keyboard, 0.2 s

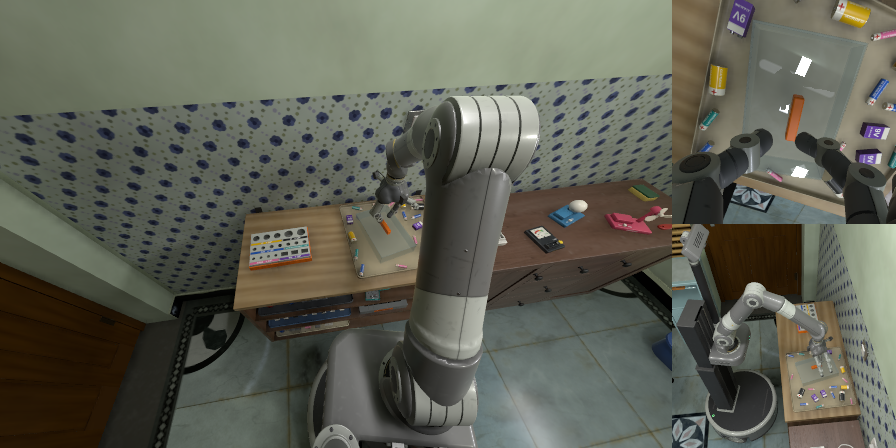R 192 660 569, 0 100 0, 88 0 48, 23, tips 0 -24 176, 30 124 157, 0 22 178, -30 124 157. Base. Camera 1652, 0 78 63, 100 0 0

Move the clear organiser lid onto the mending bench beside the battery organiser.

> d12 f15 w4 e6
